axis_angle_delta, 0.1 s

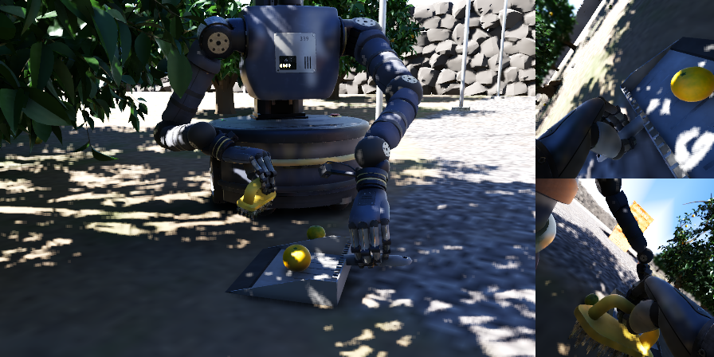R 396 -143 135, 30 35 -89, 55 69 46, 0, tips 14 39 123, 21 50 125, 4 49 123, -13 48 120, -28 62 109. L 680 -6 49, 8 12 -99, -83 56 0, 17, tips 18 -30 125, 21 -62 125, 4 -62 125, -12 -60 121, -27 -59 109. Camera 1511 -368 409, -96 19 -21, 20 98 -1

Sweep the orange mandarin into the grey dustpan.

right position: 0.1 1.0 0.0; rotation: 0.28 -0.35 0.89 2.2; thumb: 0.2 0.9 -0.2; index: -0.1 -1.0 -0.4; middle: 0.0 0.0 0.0; ring: 0.1 0.0 0.0; little: 0.1 -0.1 0.0
left position: 0.9 3.6 0.0; rotation: 0.08 0.12 0.99 1.7; gripper: 0.3; thumb: -0.1 -1.5 -0.4; index: 0.0 0.9 -0.3; middle: 0.1 0.3 -0.1; ring: 0.0 0.1 0.0; little: 0.0 0.0 0.0
